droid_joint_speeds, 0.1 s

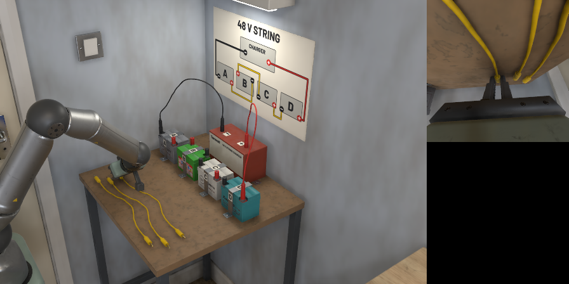R joints 26 28 34 114 42 49 62, 492 175 816, -3 71 -70, -100 -5 0, 11. Torso joints 333. Camera -4 -1161 1722, 48 73 -49, 83 -56 -1

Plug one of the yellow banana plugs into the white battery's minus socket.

[-0.12, -0.19, -0.08, -0.27, -0.33, 0.26, 0.15, 1.00, 0.000]
